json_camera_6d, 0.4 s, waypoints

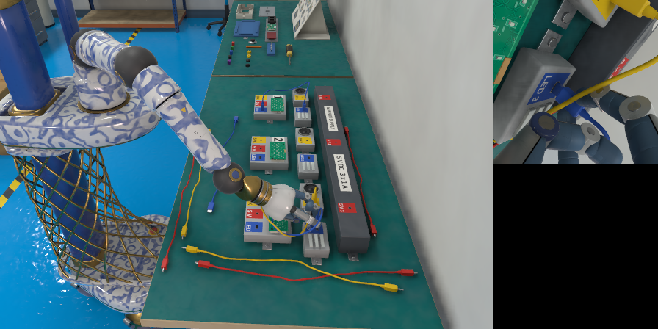R 171 135 1003, 84 41 34, 54 -68 -49, 20, tips 0 28 101, 11 2 145, -15 -2 145. Base. Camera 780, -2 -80 -61
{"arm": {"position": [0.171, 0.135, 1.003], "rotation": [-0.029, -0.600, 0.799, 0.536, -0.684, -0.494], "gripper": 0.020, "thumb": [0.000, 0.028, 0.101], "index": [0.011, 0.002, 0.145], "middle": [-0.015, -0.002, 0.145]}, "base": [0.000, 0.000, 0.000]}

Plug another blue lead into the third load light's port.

{"arm": {"position": [0.171, 0.145, 1.011], "rotation": [-0.029, -0.600, 0.799, 0.537, -0.684, -0.494], "gripper": 0.005, "thumb": [0.000, 0.028, 0.101], "index": [-0.006, -0.002, 0.136], "middle": [0.003, -0.002, 0.137]}, "base": [0.000, 0.000, 0.000]}
